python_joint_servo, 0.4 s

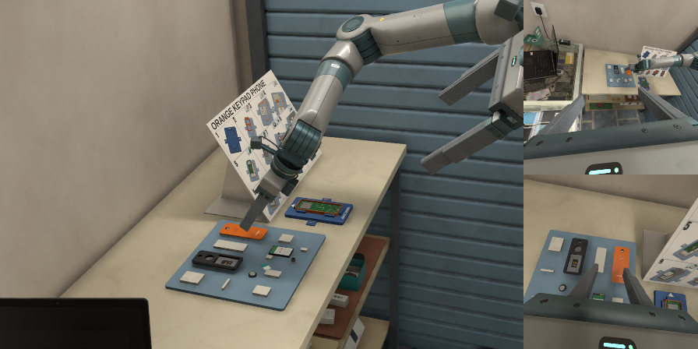R joints 67 57 -95 98 37 -70 -81, 660 -472 932, 41 -35 -84, -65 -76 0, 59. L joints 69 43 -32 133 -91 88 50, 515 110 1360, 38 -64 -66, -61 -71 34, 128. Torso joints 876. Base. Camera 996 878 1757, -24 -86 -46, -95 30 -8
right.servo_j([1.167, 0.987, -1.659, 1.715, 0.653, -1.217, -1.413])
right.gripper.move(0.059)
left.servo_j([1.206, 0.758, -0.551, 2.329, -1.594, 1.528, 0.867])
left.gripper.move(0.128)
torso.move(0.876)
base.move(0.000, 0.000, 0.000)

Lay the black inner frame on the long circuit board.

right.servo_j([1.203, 0.754, -1.657, 1.376, 0.732, -1.148, -1.518])
left.servo_j([1.207, 0.758, -0.550, 2.329, -1.592, 1.528, 0.868])
